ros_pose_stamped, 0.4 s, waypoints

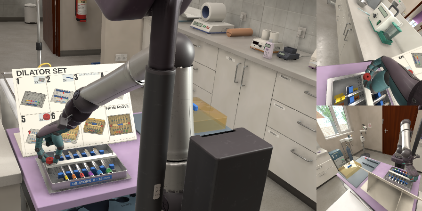R 460 215 60, 0 0 -100, 67 74 -1, 19, tips 15 28 124, 23 63 125, 6 62 125, -10 43 56, -22 42 51. Base. Camera -612 480 679, 80 -47 -36, -48 -87 8
pose: {position: {x: 0.4600, y: 0.2151, z: 0.0599}, orientation: {x: -0.360, y: -0.933, z: 0.003, w: 0.001}}
gripper: {position: 0.0187}
thumb: {thumb_x: 0.0154, thumb_y: 0.0285, thumb_z: 0.1239}
index: {index_x: 0.0233, index_y: 0.0627, index_z: 0.1252}
middle: {middle_x: 0.0061, middle_y: 0.0616, middle_z: 0.1253}
ring: {ring_x: -0.0103, ring_y: 0.0430, ring_z: 0.0560}
little: {little_x: -0.0220, little_y: 0.0416, little_z: 0.0512}
base: {forward: 0.0000, left: 0.0000, turn_left: 0.000}

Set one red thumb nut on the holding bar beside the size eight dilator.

pose: {position: {x: 0.4621, y: 0.2156, z: 0.0614}, orientation: {x: -0.567, y: -0.823, z: 0.000, w: 0.000}}
gripper: {position: 0.0033}
thumb: {thumb_x: 0.0165, thumb_y: 0.0393, thumb_z: 0.1209}
index: {index_x: 0.0227, index_y: 0.0571, index_z: 0.1238}
middle: {middle_x: 0.0056, middle_y: 0.0578, middle_z: 0.1239}
ring: {ring_x: -0.0107, ring_y: 0.0425, ring_z: 0.0556}
little: {little_x: -0.0213, little_y: 0.0408, little_z: 0.0519}
base: {forward: 0.0000, left: -0.0001, turn_left: 0.000}
